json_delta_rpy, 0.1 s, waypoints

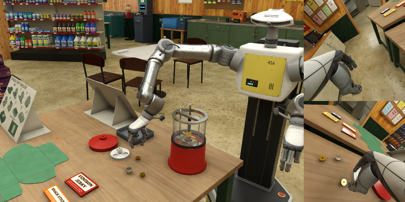R 728 -382 92, 0 -1 -100, 91 -41 0, 22, tips 14 24 134, 16 78 135, 7 47 80, -11 43 71. L 600 272 204, 0 0 -100, -98 -17 0, 56, tips 13 -15 134, 26 -87 135, 7 -87 135, -11 -43 72. Base. Camera 1569 411 794, -72 -59 -37, -64 77 0

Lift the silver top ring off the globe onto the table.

{"right": {"position": {"x": 0.0, "y": 0.1, "z": 1.2}, "grip": 0.34, "thumb": {"thumb_x": -2.0, "thumb_y": -13.1, "thumb_z": 1.6}, "index": {"index_x": 1.5, "index_y": 14.7, "index_z": 2.1}, "middle": {"middle_x": -1.5, "middle_y": 3.5, "middle_z": 20.5}, "ring": {"ring_x": 0.0, "ring_y": 0.0, "ring_z": 0.1}}, "left": {"position": {"x": -0.3, "y": 0.7, "z": -0.3}, "rotation": {"roll": 0.1, "pitch": -0.1, "yaw": 0.0}, "thumb": {"thumb_x": 0.1, "thumb_y": 0.1, "thumb_z": 0.0}, "index": {"index_x": 0.0, "index_y": 0.2, "index_z": 0.0}, "middle": {"middle_x": 0.0, "middle_y": -0.1, "middle_z": 0.0}, "ring": {"ring_x": 0.0, "ring_y": -0.7, "ring_z": -0.4}}, "base": {"forward": 0.2, "left": -0.6, "turn_left": 0.0}}
